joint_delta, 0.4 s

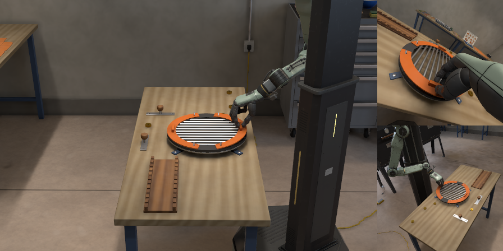R joints -108 -35 125 -40 -66 72, 113 274 75, 2 17 -99, 69 71 14, 6, tips 17 43 147, 31 67 149, 7 70 150, -13 52 67. Torso joints 803. Base. Camera -1507 1653 1140, 74 -50 -45, -56 -83 0

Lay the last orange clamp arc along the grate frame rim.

R499498536508472478494t505523492i497487495m500485493r500499501 B500500500
